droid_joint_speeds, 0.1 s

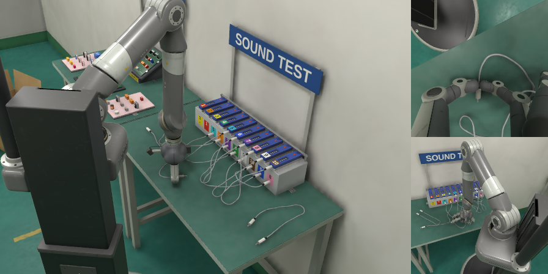R joints 39 53 0 131 -12 -6 -34, 343 -216 806, 4 0 -100, 98 18 4, 0, tips 0 -14 159, 30 124 157, 0 9 161, -30 125 157. Torso joints 888. Base. Camera -973 -443 1912, 82 7 -57, 9 -100 1

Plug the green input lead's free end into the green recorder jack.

[0.00, 0.00, 0.00, 0.00, 0.00, 0.00, 0.00, 1.00, 0.000, 0.013, -0.020, 0.000, -0.042, 0.037, 0.000, -0.023, -0.024, 0.000, -0.031, 0.024, 0.000, 0.000, 0.000, 0.00]
